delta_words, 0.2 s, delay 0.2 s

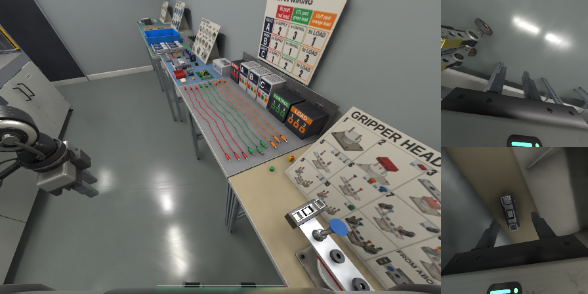R 592 417 178, 1 100 -4, -99 0 -17, 69. L -350 370 183, 0 100 1, -54 0 84, 34. Base. Head 0 49. Camera 1360, 0 75 66, 100 0 0

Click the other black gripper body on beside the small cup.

R down 58 away 3 tipaway 0 L right 0 B500500500 E500500
